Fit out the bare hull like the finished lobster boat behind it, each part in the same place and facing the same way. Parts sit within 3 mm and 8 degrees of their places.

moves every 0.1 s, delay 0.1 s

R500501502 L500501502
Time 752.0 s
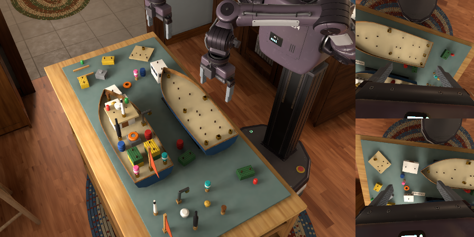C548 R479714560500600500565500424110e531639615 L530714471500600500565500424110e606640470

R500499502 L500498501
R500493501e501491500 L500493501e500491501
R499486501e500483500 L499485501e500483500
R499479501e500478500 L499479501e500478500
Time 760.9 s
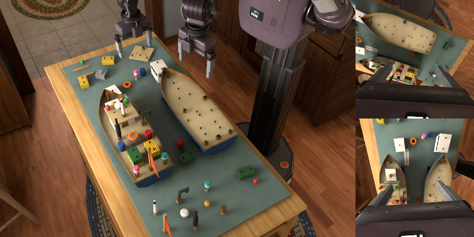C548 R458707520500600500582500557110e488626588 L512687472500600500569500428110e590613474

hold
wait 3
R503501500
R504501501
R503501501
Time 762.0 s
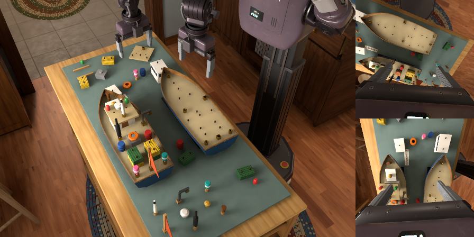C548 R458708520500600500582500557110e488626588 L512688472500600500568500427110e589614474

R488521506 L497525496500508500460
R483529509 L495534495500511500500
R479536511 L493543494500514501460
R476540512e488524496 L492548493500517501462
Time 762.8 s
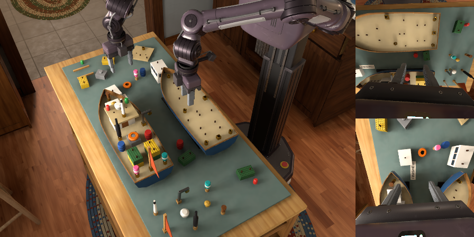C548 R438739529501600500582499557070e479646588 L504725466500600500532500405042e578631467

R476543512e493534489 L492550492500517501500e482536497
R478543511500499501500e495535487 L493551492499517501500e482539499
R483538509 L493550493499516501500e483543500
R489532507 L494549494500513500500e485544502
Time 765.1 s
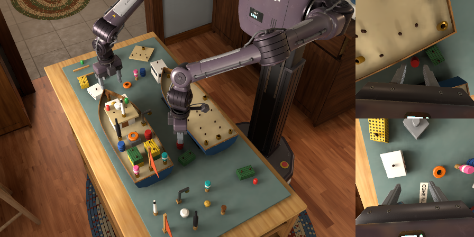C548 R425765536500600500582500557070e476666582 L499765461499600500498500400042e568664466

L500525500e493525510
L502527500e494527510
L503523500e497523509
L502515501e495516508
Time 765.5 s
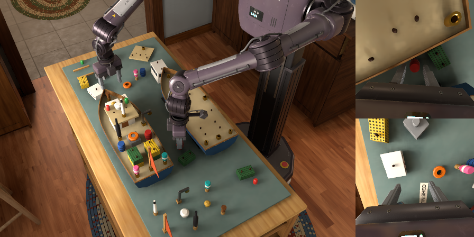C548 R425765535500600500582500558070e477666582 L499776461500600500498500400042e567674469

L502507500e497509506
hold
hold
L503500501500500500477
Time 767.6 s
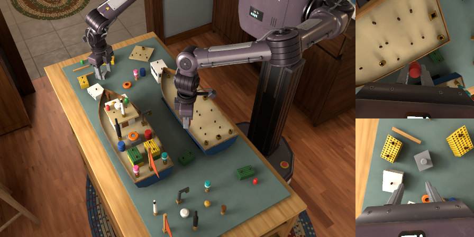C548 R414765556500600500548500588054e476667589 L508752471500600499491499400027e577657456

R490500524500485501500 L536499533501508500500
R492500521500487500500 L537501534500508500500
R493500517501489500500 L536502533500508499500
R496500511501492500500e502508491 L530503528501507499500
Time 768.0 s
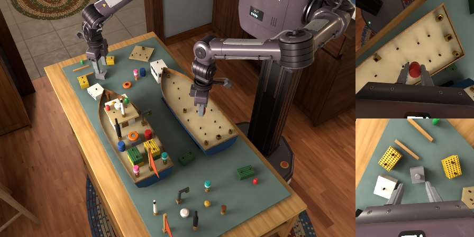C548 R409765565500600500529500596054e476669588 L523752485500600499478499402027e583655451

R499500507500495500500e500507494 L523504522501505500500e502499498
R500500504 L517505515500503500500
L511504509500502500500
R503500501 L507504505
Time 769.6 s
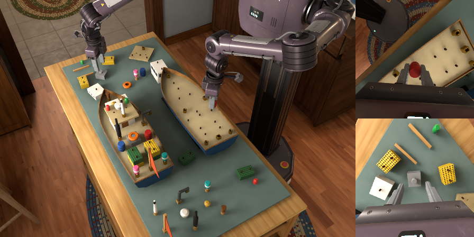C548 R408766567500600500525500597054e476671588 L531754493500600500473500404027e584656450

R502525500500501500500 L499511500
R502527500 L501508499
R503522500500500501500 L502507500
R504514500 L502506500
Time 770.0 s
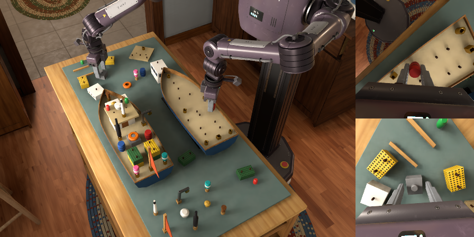C548 R407777567500600500525500597054e478679582 L530758493500600500473500404027e583659451

R504507501 L501506501
R503502500 L501507500
L501505500
hold
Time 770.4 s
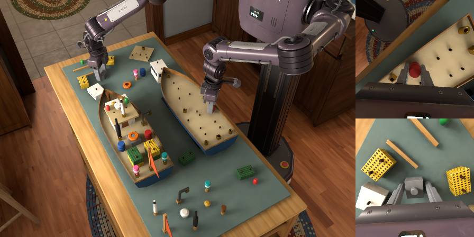C548 R408779567500600500525500597054e478681582 L530760493500600500473500404027e582660451

hold
R503499501500500500477 L502502500500501500510
hold
hold
R503500500
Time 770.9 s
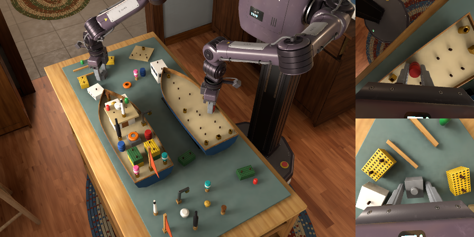C548 R408779567500600500525500597042e478681582 L530760493500600500472500404034e582660451

hold
hold
R503499501 L501499500
R503494500 L501494500
R504487500 L502487500500500500513
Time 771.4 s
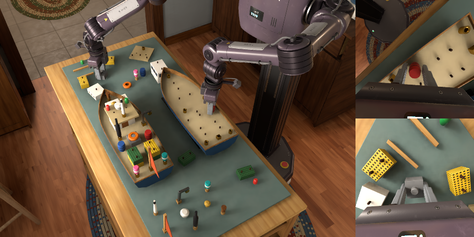C548 R408778567500600500525500597040e478680582 L530760493500600500472500404037e582660451

R507483498500501500500 L502477499500499500500
R512481496500502500500 L501471498e504481500
R522483488500504500500 L499475495500497500500e503476503
R531484481500506500500 L497484491500494500500e503479503
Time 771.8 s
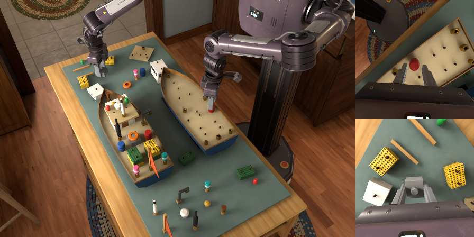C548 R410771565500600500528500596040e476672591 L530750492500600500473500404041e584652451

R539485475500507500500 L492492483500490500500e502490501
R543486471500508499500 L488498475500486500500e501500499
R544487469500509499500 L487504471500483500500e500504499
R544487469500509500500 L486507470500483500500
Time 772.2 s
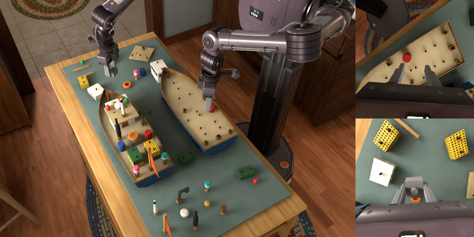C548 R427765554500600500539500592040e477667601 L525747484500600500490500400050e586650450

R544486470500509500500 L486507470500483501500
R544487472500509499500 L486507472500483501500
R544487471499509499500e499493492 L486508472499483500500e497506501
R543487470500509500500e498488486 L486509471499483500500
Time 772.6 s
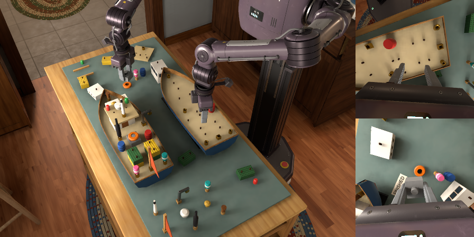C548 R445759541500600500551500586040e477665602 L518750471500600501517501401050e584654450

R543487470500509500500e498486482 L486509471500483500500
R544488471500509499500e499484478 L486509471500483501500
R544488471500509499500e499486477 L486513471500483501500
R543488471500509500500e500487473 L487518472500484500500
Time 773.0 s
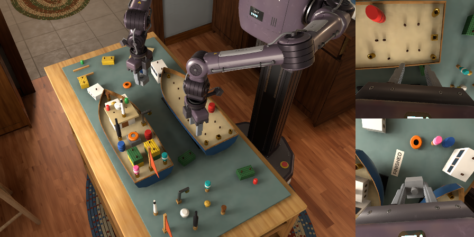C548 R464753527500600500562500578040e477659595 L512754458500600500542500409050e581659452

R544491470500509500500e501488469 L488521476499486500500
R544495471500509500500e503489466 L491523481499489501500
R544496470500509499500e504493464 L494518486499492501500
R545497470500509499500e506495462 L497512492500495501500
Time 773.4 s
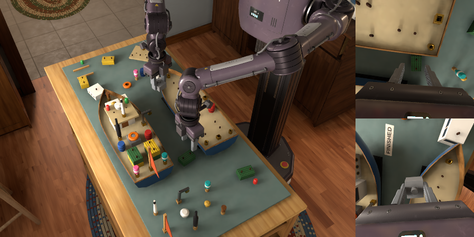C548 R482750514500600500572500569040e478654581 L506763448500600500559500419050e575666457

R545497470500509500500e509490461 L499507497500498500500
R545496470500509500500e512492459 L501504498500499500500
R544496470500509500500e513498460 L502501500
R544498471499509500500e516497461
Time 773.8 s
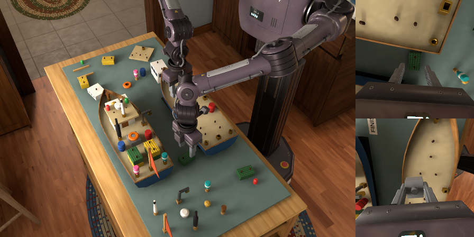C548 R502748501500600501581500559040e482652564 L505765446500600500562500421050e574668458

R538501475499508500500e518493465
R529504480500506500500e516497471
R518508489500504500500
R509512495
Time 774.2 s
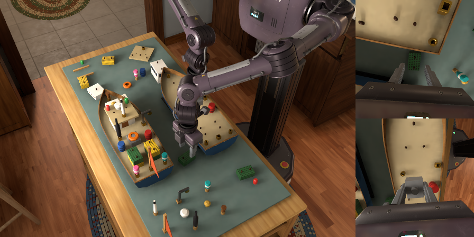C548 R516749490500600501587500550040e489651552 L505765446500600500562500421050e574668458

R503512499
R501511500
R501508501500501500500
R501504501
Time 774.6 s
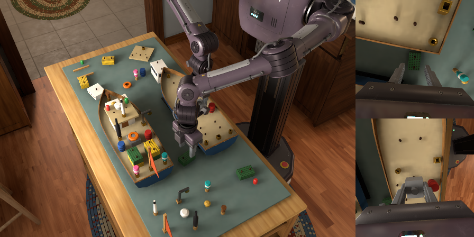C548 R518753490500600500587500549040e489654550 L505765446500600500562500421050e574668458

hold
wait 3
R500501501
R499501501
L501501502
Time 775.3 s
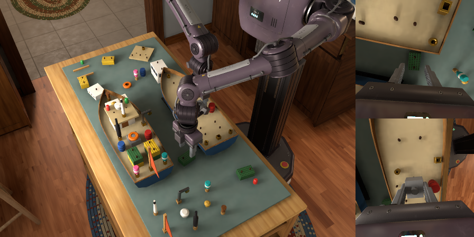C548 R517754490500600500588500548040e489654550 L505765446500600500562500421050e574668458

hold
hold
hold
R501506501 L502508500
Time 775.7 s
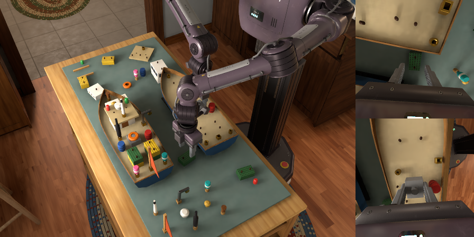C548 R517754490500600500588500548040e489654550 L505765446500600500562500421050e574668458

R501512501 L501517500500499500500
R500511500 L501525501
R500507500 L501527501
R501506501 L502523501
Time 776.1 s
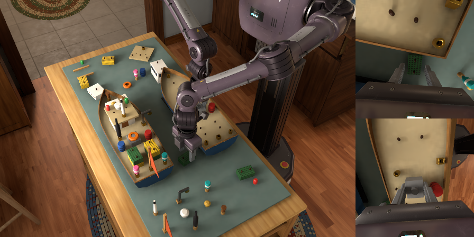C548 R517758489500600500588500548040e489657549 L505775446500600501562500422050e572675461

R502507501 L502515501
R501507501 L502507501
R501506501
R501504501
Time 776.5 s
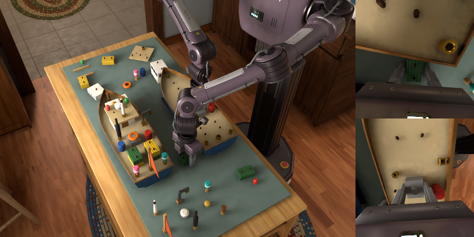C548 R517761490500600500588500548040e489658549 L505779446500600500562500422050e571678463

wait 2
R501502501500500500510 L502501501500500500477
hold
L502500501
hold
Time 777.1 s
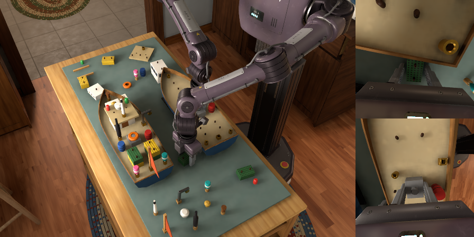C548 R517761490500600500588500548049e489658549 L505779446500600500562500422041e571678463

hold
hold
R501499501 L502499501
R500493500 L502493501
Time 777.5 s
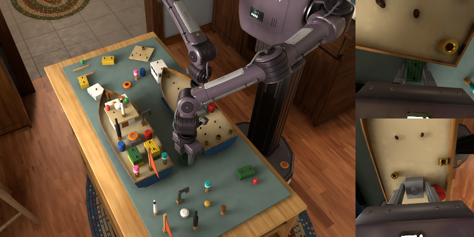C548 R517761490500600500588500548050e489658549 L505779446500600500562500422035e571678463

R500485500 L502486501
R500476502 L503476502499502500500
R500471503500499500500e499481507 L504467503500504500500
R496475506500498500500e499482508 L506458505500507500500
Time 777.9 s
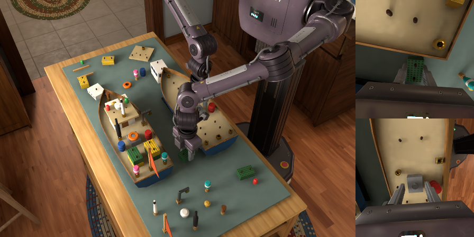C548 R517751490500600500587500549050e488653551 L505769447500600500560500420035e574671458

R490484511500497500500 L509455507500510500500
R480493522500494500500 L511465509500514500500
R469499532500491500500 L512478510500517499500
R463503538500489500500 L511488511500518499500
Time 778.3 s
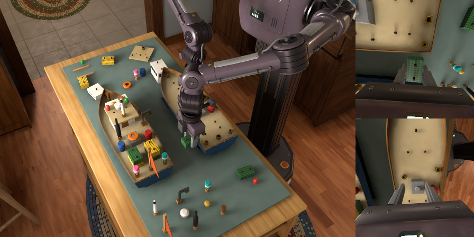C548 R508747499500600500583500556050e484649562 L509753450499600500542500409035e580659453

R461504539500488500500e488495541 L511493511500517500500
R461505539500488500500e491495541 L512497511500517500500
R463504539500488500500 L513498510500518500500
R463504539500488500500 L513499510501518500500
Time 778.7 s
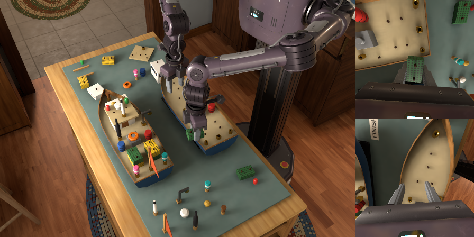C548 R491748516501600500571500570050e479648582 L514751454500600500516500401035e584656450

R462505539500489501500 L512499510500517500500
R461505539500489501500 L511500510500517500500
R461505539501488501500e501510536 L512501510500517500500e503491499
R462507538501488501500e502510532 L512501510500517500500e502492500
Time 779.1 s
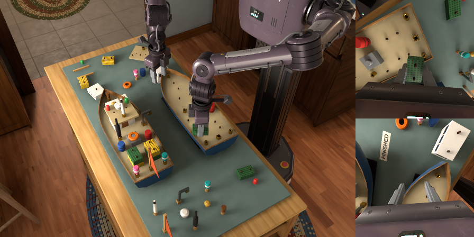C548 R473750533500600500558500582050e478651600 L519751459500600500490500400035e587653449

R463509539500488500500e503513528 L512501510500518500500
R462509538500488500500e504513527 L512501510500518500500
R463510538500488501500e505510523 L513501510500517500500
R463510539500488501500e505512520 L513501510500517500500
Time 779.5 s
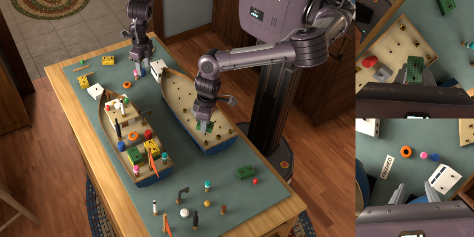C548 R456754550500600500542500591050e481656614 L523751463500600500464500407035e590650448

R463509538500489501500e504512515 L512501510500518500500
R463510538501489500500 L512501510500518500500
R463510538501488500500 L512502509500517500500
R463509538500488501500 L512503509500517500500
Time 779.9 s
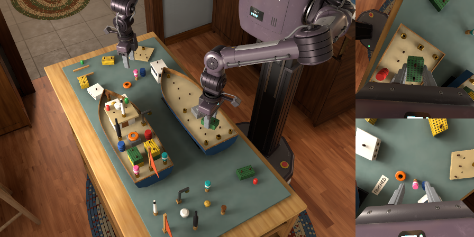C548 R439759567501600500526500597050e482660619 L528751468500600500440499420035e591648447

R463509538500488501500e499508500 L513503509500518500500
R462509537500488501500e496511492 L513504510500518500500
R464510537500489501500e495511488 L512504510500517500500
R469508532500490501500e494508486 L510505508500514500500
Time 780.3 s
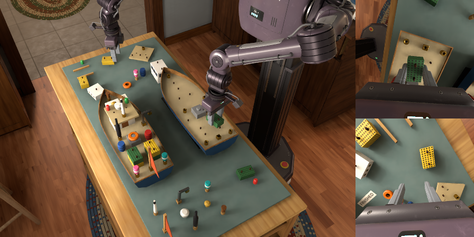C548 R422763583500600500509500600050e481664618 L533753472500600500421499439035e593646447

R475506526500492501500e494507483 L509505506500512500500
R482504518500494501500e494505484 L507504505500509500500
R490504512500496500500e496504485 L504503503500505500500
R495501506e496504490 L504502502500503500500
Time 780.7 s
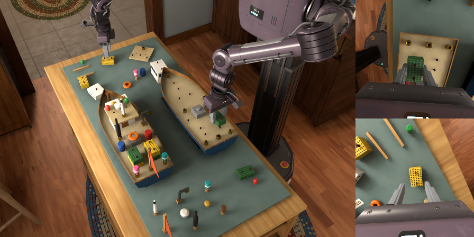C548 R413765592501600500499500600050e479667612 L535755474500600500413500451035e593646447

R499499502
hold
R502500501
hold
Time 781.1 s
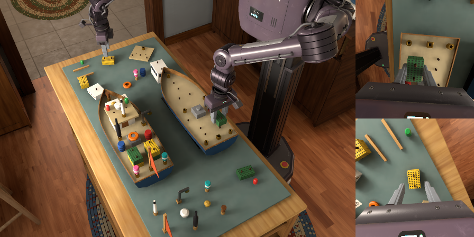C548 R412765593500600500499500600050e479667612 L535754474500600500413500452035e593646447

hold
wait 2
R503499499
R504499499 L501501499
hold
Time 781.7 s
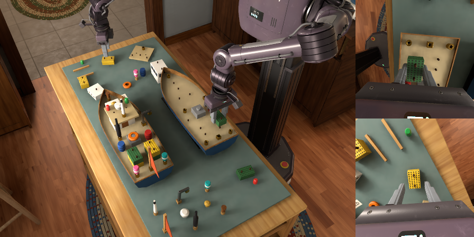C548 R413765593500600500499500600050e479667612 L535754474500600500413500452035e593646447

R502500500
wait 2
R502508500 L502506500
R501517499 L502512500
R501525499 L501512500
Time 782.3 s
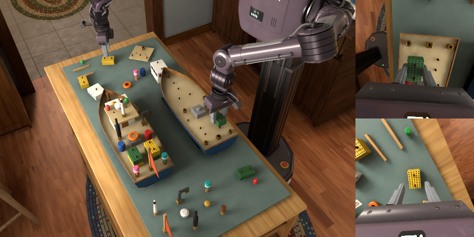C548 R413767593500600500499500600050e479669611 L535756474500600500413500452035e592648447

R501527499 L501508500
R502522500 L501506500
R502514500 L502506500
R502507501 L502506500e495500503
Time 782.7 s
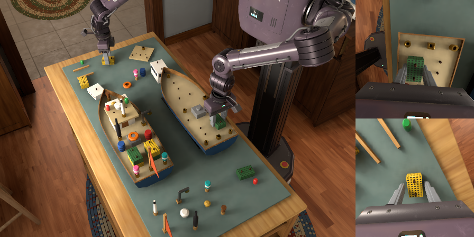C548 R412778592501600500499500600050e478674607 L535759474500600500413500452035e591650447

L502506500
L501504500
hold
hold
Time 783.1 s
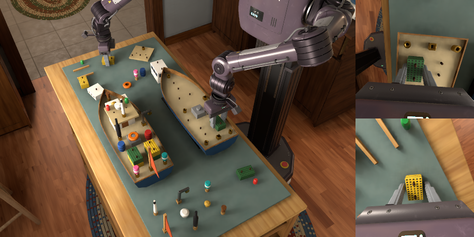C548 R412779592500600500499500600050e478674607 L535761474500600500413500452035e591649447

R502500500501500500478 L502502499500500500510
hold
hold
hold
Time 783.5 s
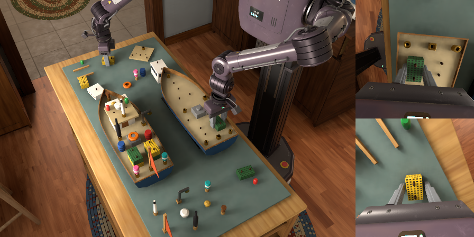C548 R412779592501600501499500600049e478674606 L535761474500600500412500452045e591650447

L501501500
hold
hold
hold
R502496500500500501490 L502497500
